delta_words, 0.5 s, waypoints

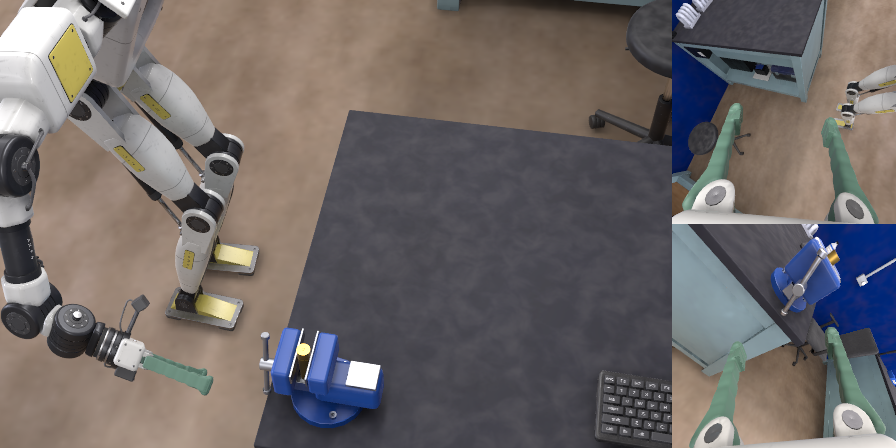R -335 1568 882, 89 42 -19, 25 -79 -56, 124. L -117 1200 2123, 26 73 -63, -94 33 0, 124. Camera 2518, -5 79 62, 100 6 0

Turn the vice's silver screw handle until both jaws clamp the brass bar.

done
